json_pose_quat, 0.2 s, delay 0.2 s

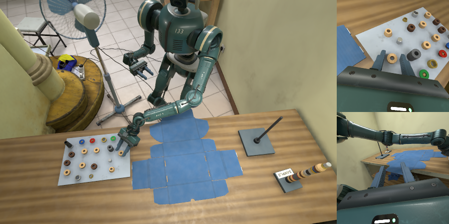R 303 -18 162, 11 99 1, 99 -11 1, 42. L 728 164 40, 76 0 -64, 0 -100 0, 40. Base. Camera 838 568 967, -43 -34 -84, -64 77 1
{"right": {"position": [0.303, -0.018, 0.162], "rotation": [0.472, -0.523, -0.471, -0.531], "gripper": 0.042}, "left": {"position": [0.728, 0.164, 0.040], "rotation": [0.002, 0.907, -0.001, 0.422], "gripper": 0.040}, "base": [0.000, 0.000, 0.000]}

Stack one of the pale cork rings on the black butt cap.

{"left": {"position": [0.729, 0.163, 0.028], "rotation": [0.002, 0.906, -0.001, 0.423]}}
